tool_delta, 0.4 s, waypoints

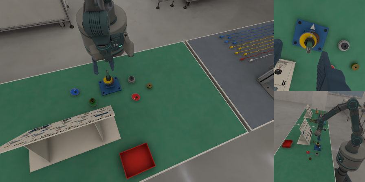R -90 560 428, 8 100 4, 93 -9 35, 64. Base. Camera 746, 6 88 47, 100 -7 0

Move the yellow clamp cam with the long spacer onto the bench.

R503492599499501500500 B500500500
